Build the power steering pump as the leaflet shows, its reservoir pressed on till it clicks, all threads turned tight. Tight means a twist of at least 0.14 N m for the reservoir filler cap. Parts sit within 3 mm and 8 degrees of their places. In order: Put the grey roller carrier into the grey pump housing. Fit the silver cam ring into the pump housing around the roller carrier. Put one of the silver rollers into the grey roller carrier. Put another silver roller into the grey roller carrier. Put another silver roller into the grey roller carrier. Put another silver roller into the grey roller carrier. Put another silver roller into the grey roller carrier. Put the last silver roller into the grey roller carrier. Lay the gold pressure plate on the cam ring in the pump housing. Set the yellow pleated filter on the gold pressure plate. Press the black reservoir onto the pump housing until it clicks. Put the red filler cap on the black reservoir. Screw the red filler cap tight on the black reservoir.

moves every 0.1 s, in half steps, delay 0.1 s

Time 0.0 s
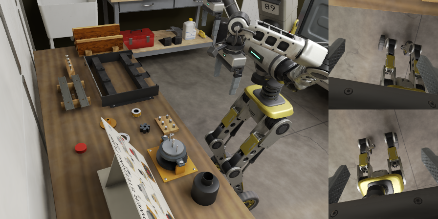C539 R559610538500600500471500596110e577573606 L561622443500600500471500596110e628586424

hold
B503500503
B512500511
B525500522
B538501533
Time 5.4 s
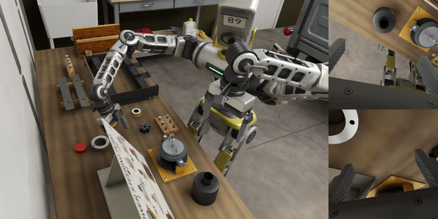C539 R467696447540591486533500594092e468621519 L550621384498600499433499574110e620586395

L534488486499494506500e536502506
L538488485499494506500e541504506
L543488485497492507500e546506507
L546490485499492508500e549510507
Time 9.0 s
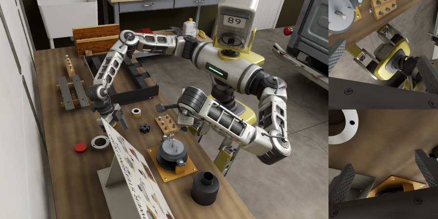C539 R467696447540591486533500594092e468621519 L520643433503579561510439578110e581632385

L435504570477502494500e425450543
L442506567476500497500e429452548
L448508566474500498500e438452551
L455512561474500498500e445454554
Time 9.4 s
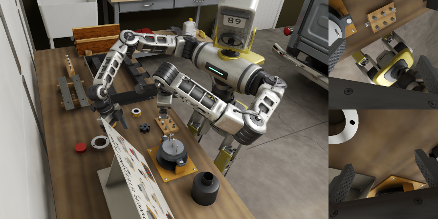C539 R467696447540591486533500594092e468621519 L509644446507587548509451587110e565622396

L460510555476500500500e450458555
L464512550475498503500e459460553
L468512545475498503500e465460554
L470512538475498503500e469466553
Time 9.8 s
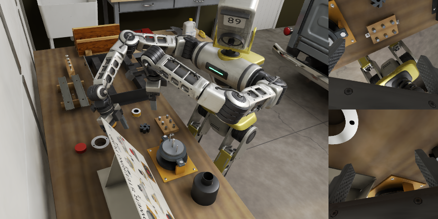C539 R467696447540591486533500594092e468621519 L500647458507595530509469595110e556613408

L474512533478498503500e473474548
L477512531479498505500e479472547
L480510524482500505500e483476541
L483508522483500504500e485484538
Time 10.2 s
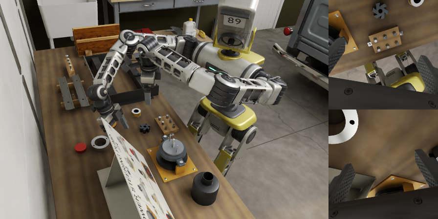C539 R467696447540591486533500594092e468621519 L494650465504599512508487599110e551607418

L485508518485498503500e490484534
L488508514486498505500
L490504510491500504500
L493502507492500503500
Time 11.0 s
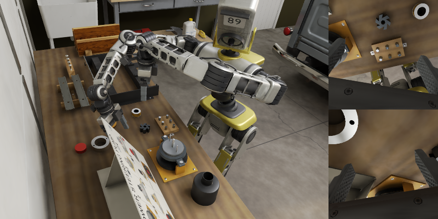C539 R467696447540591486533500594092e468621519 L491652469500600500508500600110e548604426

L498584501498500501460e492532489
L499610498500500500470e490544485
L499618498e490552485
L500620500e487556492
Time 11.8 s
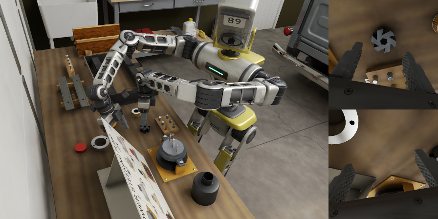C539 R467696447540591486533500594092e468621519 L491695469500600500508500600062e544624423

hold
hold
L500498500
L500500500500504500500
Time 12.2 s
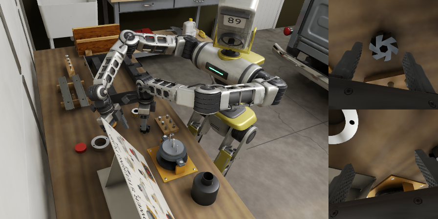C539 R467696447540591486533500594092e468621519 L491697469500600500508500600062e544625423

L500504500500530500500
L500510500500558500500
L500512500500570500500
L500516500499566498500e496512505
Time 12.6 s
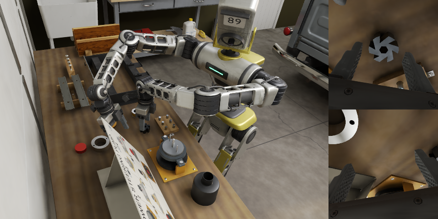C539 R467696447540591486533500594092e468621519 L491698469500600500542500591062e544627423

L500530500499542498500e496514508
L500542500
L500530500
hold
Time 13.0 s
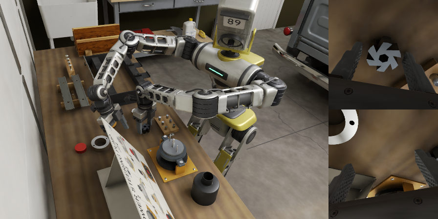C539 R467696447540591486533500594092e468621519 L491705469501600500558500582062e543631424

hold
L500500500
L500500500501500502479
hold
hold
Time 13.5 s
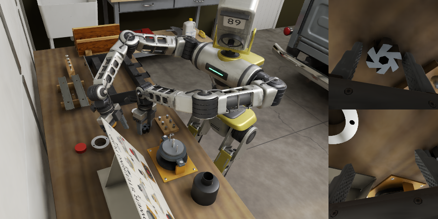C539 R467696447540591486533500594092e468622519 L491705469500600500558500582045e543631423

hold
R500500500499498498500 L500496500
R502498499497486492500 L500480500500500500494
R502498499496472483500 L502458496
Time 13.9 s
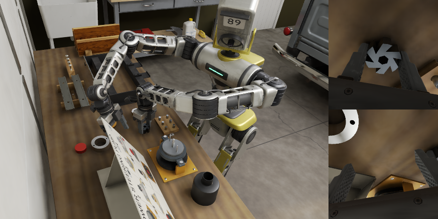C539 R467695447543589487529500596092e468623518 L491704469500600500558500582045e543630423

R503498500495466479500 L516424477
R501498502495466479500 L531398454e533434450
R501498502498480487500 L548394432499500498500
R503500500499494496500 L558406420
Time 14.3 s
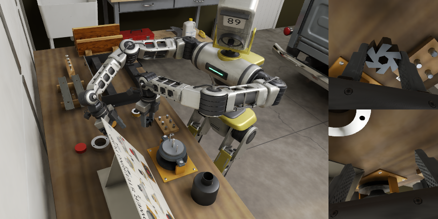C539 R467695448557582495508500600092e470630511 L497685460500600500558501582045e550618413

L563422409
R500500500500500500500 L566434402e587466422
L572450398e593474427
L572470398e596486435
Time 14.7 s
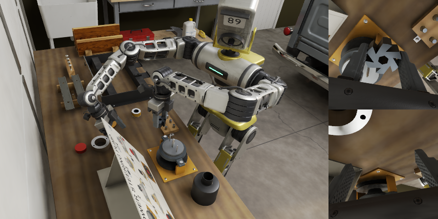C539 R468695448557582495508500600092e470630511 L511670440500600500558501582045e569611396

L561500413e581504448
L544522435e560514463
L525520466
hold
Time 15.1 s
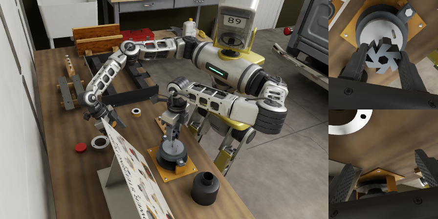C539 R468695447557582495508500600092e470630511 L521672426500600500558500582045e582612388

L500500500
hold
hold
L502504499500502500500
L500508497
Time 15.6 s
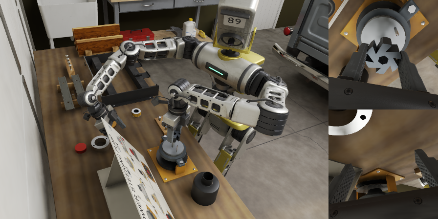C539 R468695448557582495508500600092e470630511 L521673425500600499558500581045e582613388

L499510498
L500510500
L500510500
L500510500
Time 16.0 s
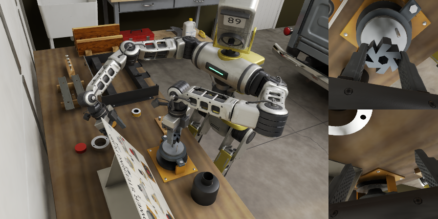C539 R468695448557582495508500600092e470630511 L521675425500600499559500581045e582614387

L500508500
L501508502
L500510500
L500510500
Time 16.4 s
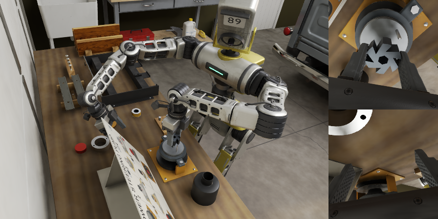C539 R468695448557582495508500600092e470630511 L521677425500600499559500581045e582615387

L500510500
L500510500
L500510500
L500510500
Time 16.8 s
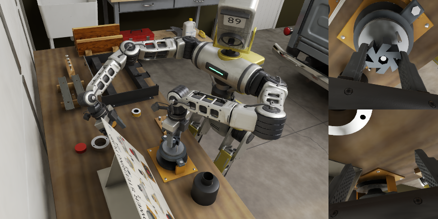C539 R468695448557582495508500600092e470630511 L521680425500600500559500581045e581616387

L500510500
L500510500
L500510500
L502510499
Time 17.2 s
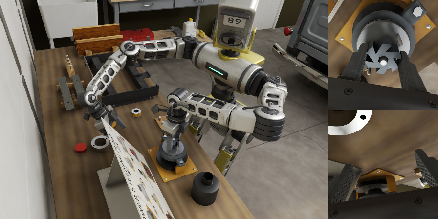C539 R468695448557582495508500600092e470630511 L521682425500600499559500581045e581618387

L502510499
L500508500
L499504498
hold
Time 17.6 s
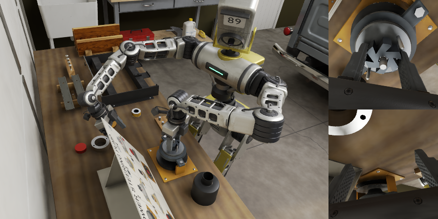C539 R468695448557582495508500600092e470630511 L521684425500600500559500581045e581619387

hold
L500502500500500500513
hold
hold
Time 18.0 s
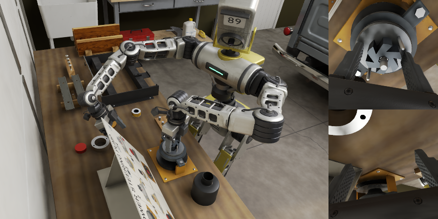C539 R468695448557582495508500600092e470630511 L521684425500600500559500581058e581619387

L500500500
R483502497501500512500 L500476500
R455504488503500535500 L500436500e506466505
R436506482503500549500 L515420482e529456499
R429506482504500554500 L542436451e562474483
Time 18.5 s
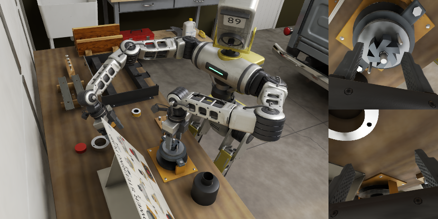C539 R461696446543590496508500600092e471626509 L521676425500600500559500581058e584613387

R429504482505500555500 L561460427e585494475
R436500482505500555500e510476486 L570474419e595504475
R455500488503500542500e504488495 L570480419499500498500e594508480
R479498495 L570484419e591512487
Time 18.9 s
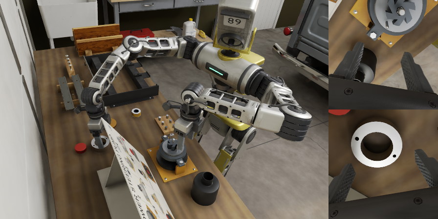C539 R447696442505600500507500600092e473621506 L534667410500600500559500581058e603613382

R494500499501500504500 L567488418e590514493
L567490421
L558492430
L549494441
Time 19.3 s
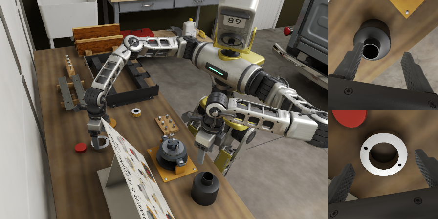C539 R446696442500600500507500600092e473621506 L549664392500600500559500581058e621617381

L534498461
L515500482
L502500496
hold
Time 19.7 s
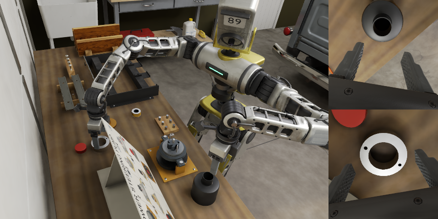C539 R446696442500600500507500600092e473621506 L555664385500600499559500581058e626618382

hold
R498520501
R498538501
R497544500
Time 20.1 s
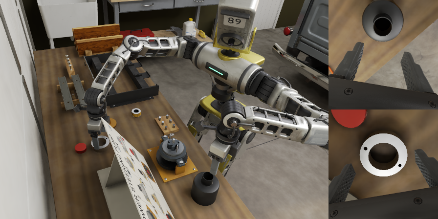C539 R445701442500600500508500600092e473623505 L554664385501600499559500581058e626618381

R499534498
R500520500
R500506500
hold
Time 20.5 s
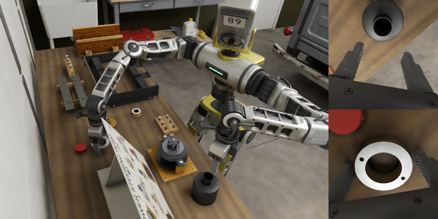C539 R445705442500600500507500600092e473626504 L554664385501600499559500581058e626618381

hold
R500500500500500500479
hold
hold
hold
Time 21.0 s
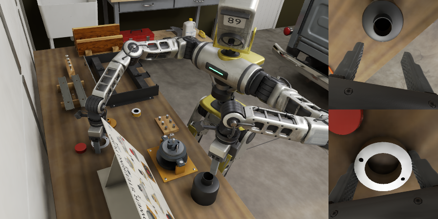C539 R445705442500600500507500600075e473626504 L554664385501600499559500581058e626618381

R500490500
R500470500500500500495
R517442507498490501500
R549420524498472501500
R577410526500458500500
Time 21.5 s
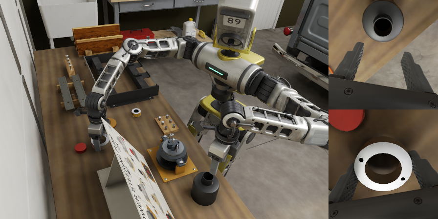C539 R448698443500600500502500600075e471618510 L554664385501600499559500581058e626618381

R596414511502454499500
R606426491502452499500e516442508
R611436481500452500500e522450489
R614442471500452500500e524462476
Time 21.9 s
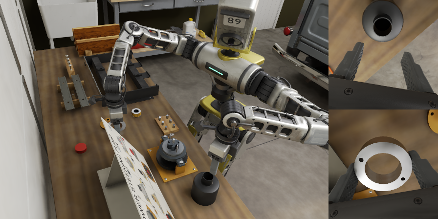C539 R468681445500600500468500595075e474605514 L554664385501600499559500581058e626618381

R614450464500454500500e528470463
R615458458500454500500e533476453
R617466454500454500500e539482444
R617476454502454499500e542490438
